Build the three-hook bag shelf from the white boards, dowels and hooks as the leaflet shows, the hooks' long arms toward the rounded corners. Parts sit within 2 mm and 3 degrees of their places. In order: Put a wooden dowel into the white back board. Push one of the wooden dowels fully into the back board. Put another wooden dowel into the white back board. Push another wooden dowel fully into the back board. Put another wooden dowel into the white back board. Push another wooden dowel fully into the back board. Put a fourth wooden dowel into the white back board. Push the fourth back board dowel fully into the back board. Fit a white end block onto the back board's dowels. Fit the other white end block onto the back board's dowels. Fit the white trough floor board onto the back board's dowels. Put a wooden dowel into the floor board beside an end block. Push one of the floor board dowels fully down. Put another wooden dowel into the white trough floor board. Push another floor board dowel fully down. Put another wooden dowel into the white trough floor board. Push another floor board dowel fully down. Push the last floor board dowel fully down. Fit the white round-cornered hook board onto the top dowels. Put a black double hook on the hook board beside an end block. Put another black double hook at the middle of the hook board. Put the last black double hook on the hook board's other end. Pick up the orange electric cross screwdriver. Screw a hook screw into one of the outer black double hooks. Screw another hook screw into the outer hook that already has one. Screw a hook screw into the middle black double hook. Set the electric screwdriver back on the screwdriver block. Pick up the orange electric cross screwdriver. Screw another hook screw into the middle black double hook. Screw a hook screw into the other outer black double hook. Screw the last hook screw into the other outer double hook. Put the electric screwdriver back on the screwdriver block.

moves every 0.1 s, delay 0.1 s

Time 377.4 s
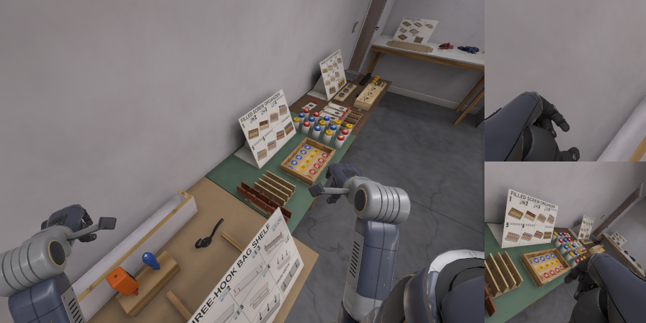C546 R568624338503596526513473595042t515508625i515586626m506544574r490540566l479539559e557638247 L403628306487597521552524418014t515473624i515432626m506456574r490460566l478461559e448638224

L496495497
L499498498
hold
hold
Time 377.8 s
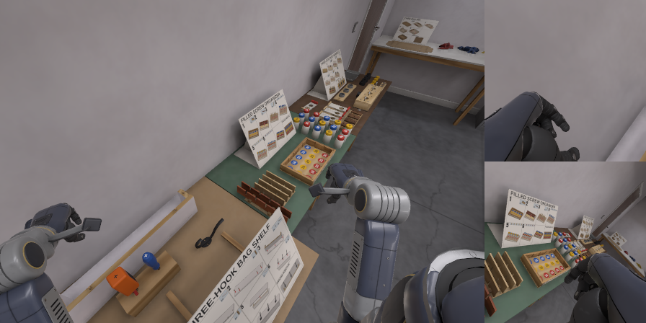C546 R568624338503596526513473595042t515508625i515586626m506544574r490540566l479539559e557638247 L400625305486597522551526418014t515473624i515432626m506456574r490460566l478461559e446638226

R500490498
R500479498
R501469499
R501463500
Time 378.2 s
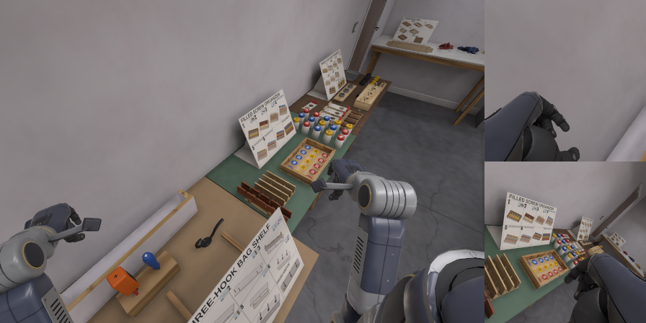C546 R568618338504596526513473595042t515508625i515586626m506544574r490540566l479539559e560637251 L400625305486597522551526418014t515473624i515432626m506456574r490460566l478461559e446638226

R501462499
R500465499
R500472499
R500481499
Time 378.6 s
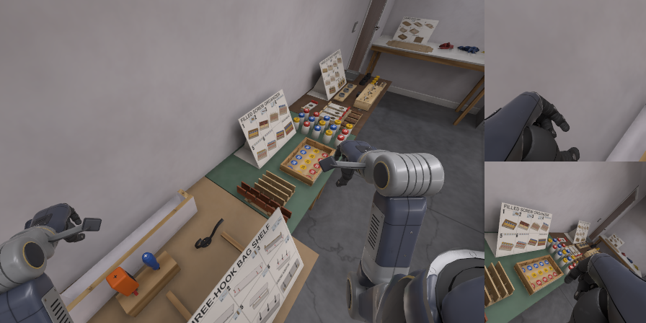C546 R568602338504596527513473595042t515508625i515586626m506544574r490540566l479539559e573631269 L400625305486597521551526418014t515473624i515432626m506456574r490460566l478461559e446638226

R500490498
hold
hold
hold
hold
